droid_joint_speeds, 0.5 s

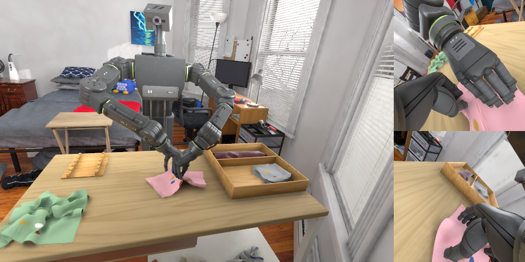R joints 78 20 -105 78 110 -37 -48, 513 31 33, 3 2 -100, 0 100 2, 62, tips 13 2 104, 18 76 105, 3 77 105, -11 77 102, -23 78 91. L joints 74 19 -90 55 115 -58 -67, 591 37 54, -1 0 -100, 0 100 0, 0, tips 14 -30 104, 17 -43 106, 4 -42 106, -10 -39 102, -23 -40 92. Torso joints 730. Base. Camera 1227 -100 499, -89 27 -37, 25 96 8

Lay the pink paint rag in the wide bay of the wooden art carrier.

[-0.06, -0.02, 0.02, -0.06, -0.01, 0.01, -0.05, 0.24, 0.000, 0.000, 0.000, 0.000, 0.000, 0.000, 0.000, 0.000, 0.000, 0.000, 0.000, 0.000, 0.000, 0.000, 0.000, 0.00, 0.00, 0.00, 0.00, 0.00, 0.00, 0.00, 1.00, 0.000, 0.000, 0.000, 0.000, 0.000, 0.000, 0.000, 0.000, 0.000, 0.000, 0.000, 0.000, 0.000, 0.000, 0.000, 0.000, 0.000, 0.000, 0.000]
